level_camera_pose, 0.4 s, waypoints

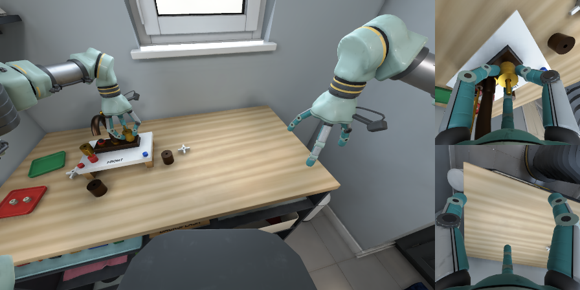R 277 307 333, 0 100 0, -100 0 -1, 142, tips 0 -82 147, 71 41 147, -71 41 147. L -350 390 477, 1 99 -12, 100 -1 8, 31, tips 0 24 146, 20 -12 146, -20 -11 146. Base. Camera 509, 0 69 72, 100 0 0
R569577333500600500400500499142t500500500i500500500m500500500 L413597369501599488600499508031t500500500i500500500m500500500 B500500500

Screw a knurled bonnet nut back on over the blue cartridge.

L413597369501599488585505553032t500499500m500499500
